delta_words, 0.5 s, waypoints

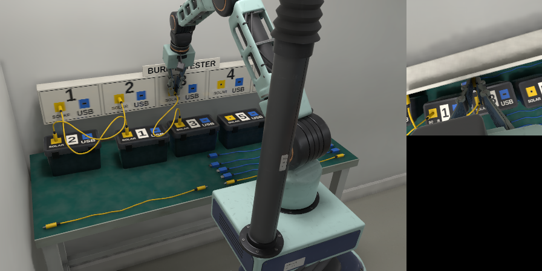R -84 579 1272, -11 95 28, 92 0 39, 11. Camera 795, 2 52 85, 100 -4 0

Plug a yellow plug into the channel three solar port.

R left 5 up 2 away 12 tipaway 1 tipleft 1 close 10
